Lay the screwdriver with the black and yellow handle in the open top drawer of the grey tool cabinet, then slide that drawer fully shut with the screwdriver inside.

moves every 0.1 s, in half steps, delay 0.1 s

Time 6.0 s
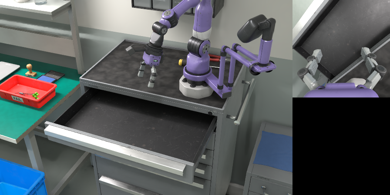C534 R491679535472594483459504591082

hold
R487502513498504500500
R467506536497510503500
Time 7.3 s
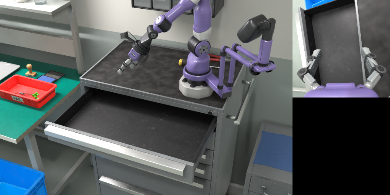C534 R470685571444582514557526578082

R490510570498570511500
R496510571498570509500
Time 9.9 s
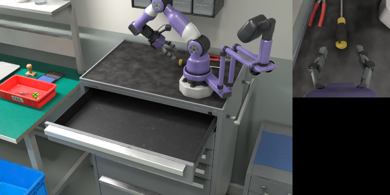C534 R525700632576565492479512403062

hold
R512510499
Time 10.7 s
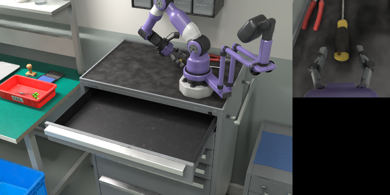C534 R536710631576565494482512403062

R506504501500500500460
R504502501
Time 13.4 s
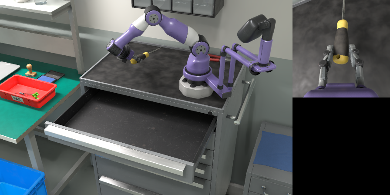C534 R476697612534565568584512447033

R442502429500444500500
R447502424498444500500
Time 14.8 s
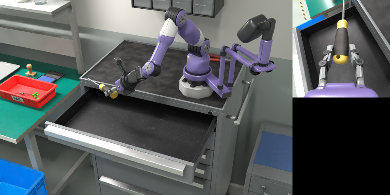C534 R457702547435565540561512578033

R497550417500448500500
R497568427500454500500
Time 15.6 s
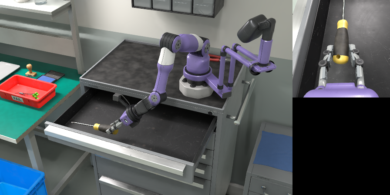C534 R456732529425565513527512596033

R500536500
R500522500
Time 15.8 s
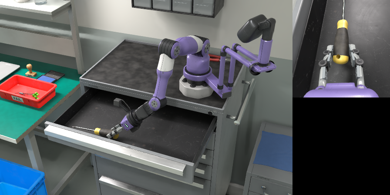C534 R456737529425565513527512596033

R500510500
hold
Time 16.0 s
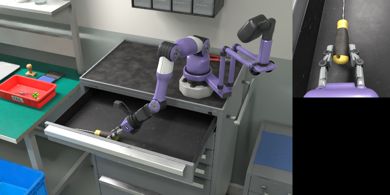C534 R456738529425566513527512596033

hold
R500500500500500500523
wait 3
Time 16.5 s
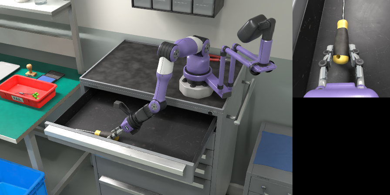C534 R456738529426566513527512596033

hold
hold
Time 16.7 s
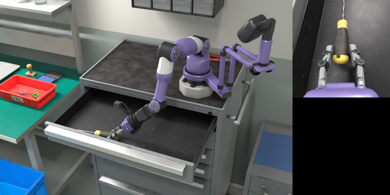C534 R456738529426566513527512596053

hold
hold
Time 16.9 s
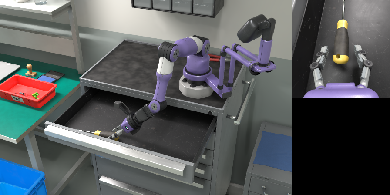C534 R456738529426566513527512596057

R506488499
R514464497
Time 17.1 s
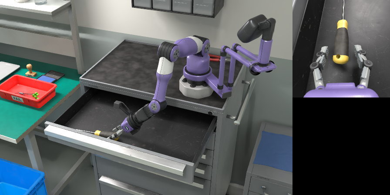C534 R456738529426566513527512596056

R523442494
R529424493498502499500
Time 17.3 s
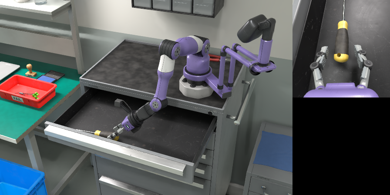C534 R458733529425565512527512596056

R526414479493502496460
R518416461488504495460
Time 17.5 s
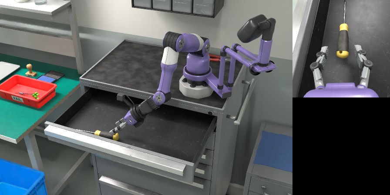C534 R462721526426567511528515595056

R500434440488506493460
R479460421488506491500
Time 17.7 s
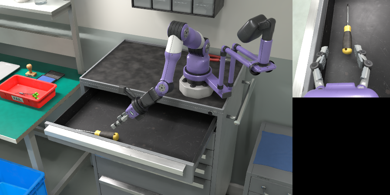C534 R463713520429569510530518594052

R466480409488504491460
R460492407488504491467
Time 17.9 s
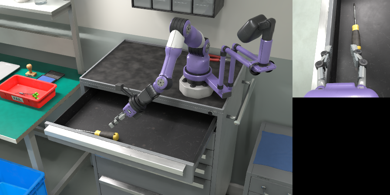C534 R460711513431572508532521592019

R458502411488504491500
R460512417490504492500
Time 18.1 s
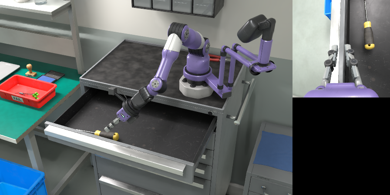C534 R455711503434575506535523591016

R464524426490504492500
R472544443490502494500
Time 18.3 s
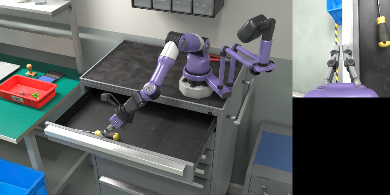C534 R451713494436577505538525589000

R478560458493500496500
R488562476495500497500
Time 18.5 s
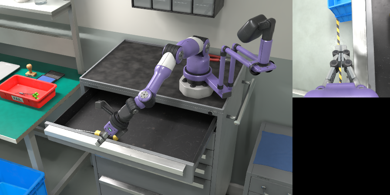C534 R448718488438579504539527588000

R496554493
R500534498
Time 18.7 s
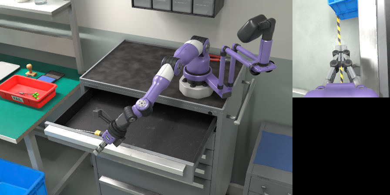C534 R448724487439579503540527588000

R500514500
hold
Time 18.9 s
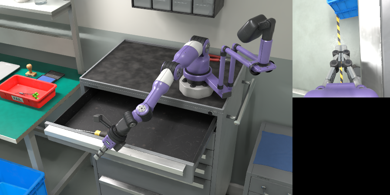C534 R448727487439579503540528588000

hold
R505500511500500498500
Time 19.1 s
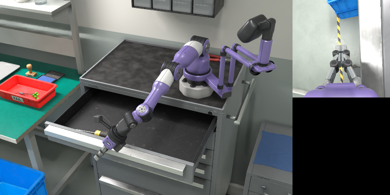C534 R448727487439579502539528588000

R510500526
R514500532501500498500
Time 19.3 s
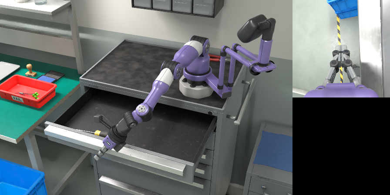C534 R448727488440580502540528588000

R517500535
R520500542506502499500
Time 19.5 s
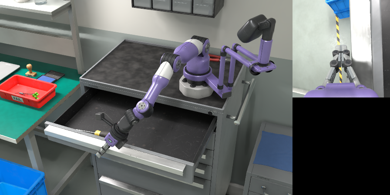C534 R450727492440580502539527588000

R525502556511502495500
R530500567513500495500
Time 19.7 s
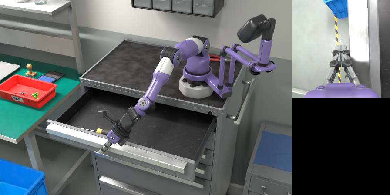C534 R452727497441580505540525588000

R535500580515500494500
R539502587517502494500
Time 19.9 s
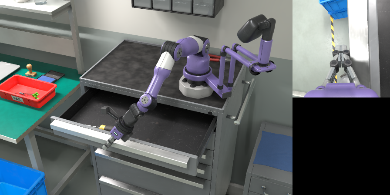C534 R456727504442581508540520589000

R539502587517502494500
R539502587517500494500
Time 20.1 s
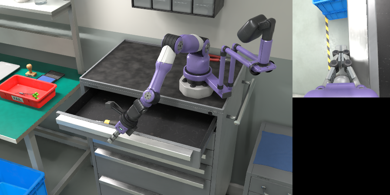C534 R460727514444582514541513590000

R540502589517500492500
R540500589517502492500
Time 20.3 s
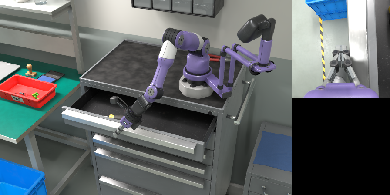C534 R464727523445582518541507591000

R539500587517502492500
R539502585515500492500
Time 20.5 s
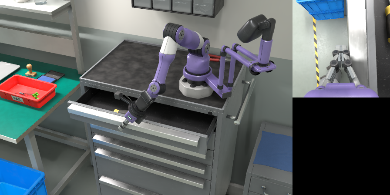C534 R470727535448582524541499591000

R538502583515500492500
R536500576515500492500
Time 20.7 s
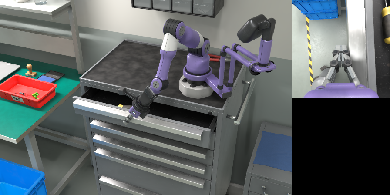C534 R473727542450582527541495591000

R532500566513502495500
R525500556507502496500
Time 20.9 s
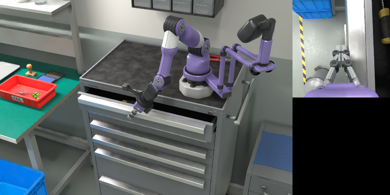C534 R477727550452582531541489591000

R521500544503500497500
R516500533
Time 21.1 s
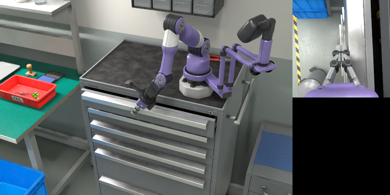C534 R479727556453582533541487590000

R512500524
R505500511
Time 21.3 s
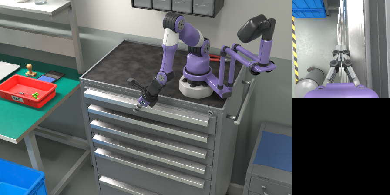C534 R481727559453582534541486590000

hold
hold
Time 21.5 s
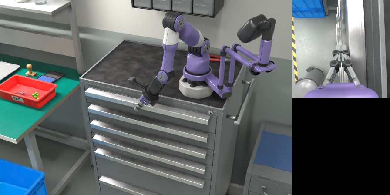C534 R481727560453582534541486590000

hold
hold
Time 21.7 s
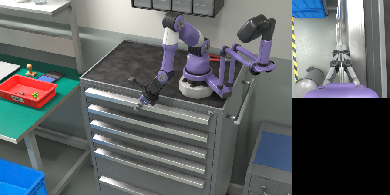C534 R481727560453582534541486590000

R494486483
R488468466500500500540
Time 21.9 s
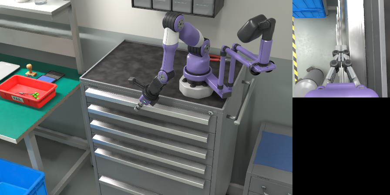C534 R481727560453582534541486590000

R489442462500500500540
R494420466500500500540
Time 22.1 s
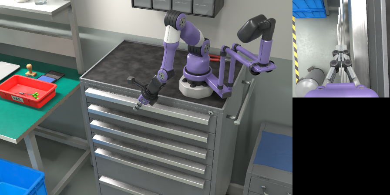C534 R480722555453582534541486590000

R497412470500500500540
R500414475502500500540
